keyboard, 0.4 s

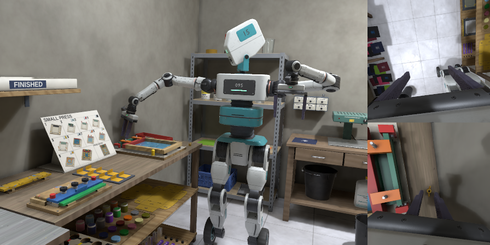R -410 437 2119, -25 97 -1, -74 -19 65, 36. L 560 196 1584, 0 100 0, -91 0 40, 128. Base. Camera 1275, 0 15 99, 100 -3 0

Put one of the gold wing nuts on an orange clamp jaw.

R> a9 f28 e1
